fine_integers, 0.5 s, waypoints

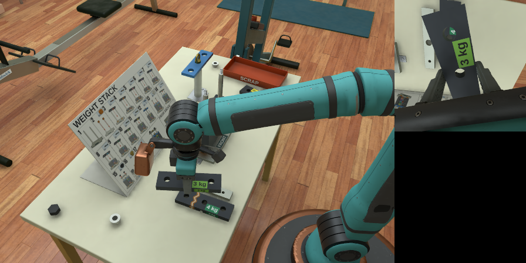R 258 461 156, -1 -1 -100, -91 41 0, 54. Base. Camera -282 629 914, 67 -24 -71, -34 -94 0
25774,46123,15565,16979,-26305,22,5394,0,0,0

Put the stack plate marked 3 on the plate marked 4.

39097,36084,29994,24667,-19372,199,4787,-19,11,-1
